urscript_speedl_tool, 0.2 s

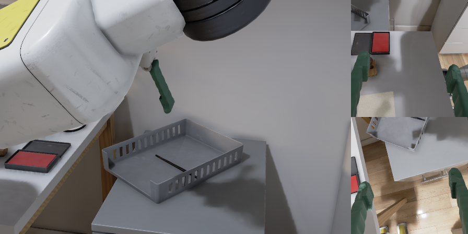R -75 343 873, 6 88 48, 95 9 -29, 124. L -567 356 954, 77 57 -28, -37 3 -93, 124. Camera 705, 1 40 91, 100 -1 0

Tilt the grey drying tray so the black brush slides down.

speedl(in_tool([0.000, 0.000, 0.000, 0.00, 0.00, 0.00]), a=5) # right
rq_move(16) # right
speedl(in_tool([0.000, 0.000, 0.000, 0.00, 0.00, 0.00]), a=5) # left
rq_move(0) # left
